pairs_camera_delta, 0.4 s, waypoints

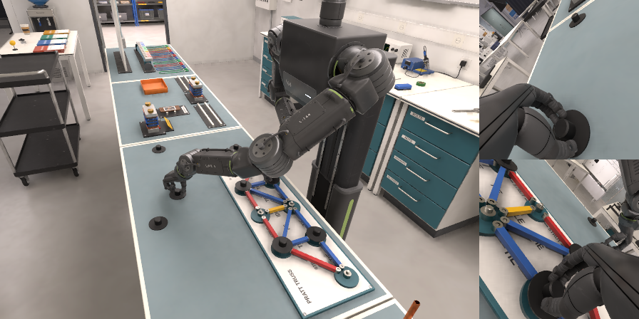R 123 65 1159, -2 83 55, -79 33 -52, 20, tips 14 19 105, 21 51 106, 6 52 106, -8 36 47, -18 35 43. L -230 116 1115, -3 83 55, 85 31 -43, 31, tips 13 -17 104, 20 -60 105, 5 -60 105, -8 -34 55, -18 -33 50. Base. Camera 737, 3 -83 -55

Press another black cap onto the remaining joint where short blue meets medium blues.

R: position x=-5 y=-27 z=-4 rotation rx=+0.1 ry=-3.8 rz=-2.6 grip=+25 thumb thumb_x=-1 thumb_y=-10 thumb_z=-1 index index_x=-1 index_y=+17 index_z=-1 middle middle_x=+0 middle_y=+16 middle_z=-1 ring ring_x=+0 ring_y=-1 ring_z=+4 little little_x=+0 little_y=-1 little_z=+3 | L: position x=-1 y=+1 z=+1 rotation rx=-0.1 ry=-0.1 rz=+0.1 grip=-13 thumb thumb_x=+0 thumb_y=-5 thumb_z=+0 index index_x=+0 index_y=+10 index_z=+0 middle middle_x=+0 middle_y=+8 middle_z=+0 little little_x=+0 little_y=+0 little_z=+0 | base forward=+1 left=+0 turn_left=-0.1
